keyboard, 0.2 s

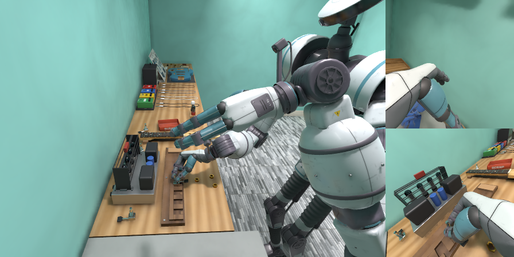R -53 675 756, -54 66 -52, -60 13 79, 1, tips 22 43 153, 24 72 155, 9 55 79. L 20 232 434, -70 56 44, 55 5 83, 119, tips 21 14 152, 30 -130 154, 6 -130 154. Base. Camera 738, 1 49 87, 100 -3 0

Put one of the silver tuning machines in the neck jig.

R> d2 f2 s3 i2 j2 x1 thumb 0 1 0 middle 0 0 1
